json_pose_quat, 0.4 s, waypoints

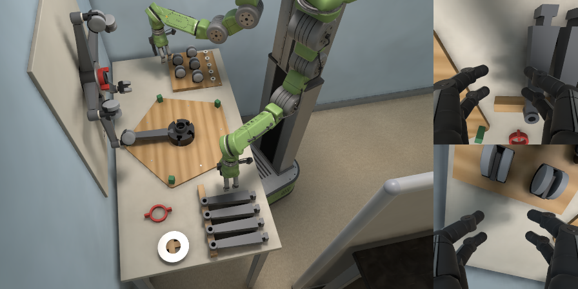R 342 -492 103, 0 0 -100, -1 100 0, 61, tips 19 -38 146, 18 39 146, -18 39 146, -18 -38 146. L 424 280 67, 1 -1 -100, 34 94 -1, 50, tips 19 33 146, 18 -33 147, -18 -33 147, -18 33 147. Base. Camera 803 806 1259, -30 -48 -82, -86 52 1
{"right": {"position": [0.342, -0.492, 0.103], "rotation": [0.000, -0.007, 1.000, 0.000], "gripper": 0.061, "thumb": [0.019, -0.038, 0.146], "index": [0.018, 0.039, 0.146], "middle": [-0.018, 0.039, 0.146], "ring": [-0.018, -0.038, 0.146]}, "left": {"position": [0.424, 0.280, 0.067], "rotation": [0.007, 0.171, 0.985, -0.006], "gripper": 0.050, "thumb": [0.019, 0.033, 0.146], "index": [0.018, -0.033, 0.147], "middle": [-0.018, -0.033, 0.147], "ring": [-0.018, 0.033, 0.147]}, "base": [0.000, 0.000, 0.000]}

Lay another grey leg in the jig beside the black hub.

{"right": {"gripper": 0.060, "middle": [-0.018, 0.038, 0.146]}, "left": {"position": [0.400, 0.354, 0.051], "rotation": [0.006, 0.170, 0.985, -0.001], "thumb": [0.019, 0.033, 0.147], "middle": [-0.018, -0.034, 0.147]}}
